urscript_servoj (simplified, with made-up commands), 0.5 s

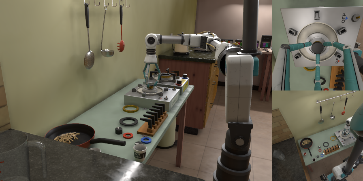R joints 116 74 -109 88 -84 90 48, 522 -458 897, -1 1 -100, -81 59 1, 47, tips 0 -30 199, 25 15 199, -26 15 200. Torso joints 266. Camera 142 1017 1357, 29 -90 -31, -95 -31 1
servoj([2.0260, 1.2988, -1.9041, 1.5282, -1.4726, 1.5783, 0.8432])
rq_move(187)
set_thumb([0.000, -0.030, 0.199])
set_index([0.025, 0.015, 0.199])
set_middle([-0.026, 0.015, 0.200])
set_torso([0.266])

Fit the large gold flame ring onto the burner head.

servoj([2.0321, 1.1979, -1.8654, 1.5354, -1.4390, 1.6120, 0.9507])
rq_move(97)
set_thumb([0.000, -0.063, 0.200])
set_index([0.054, 0.031, 0.200])
set_middle([-0.054, 0.031, 0.200])
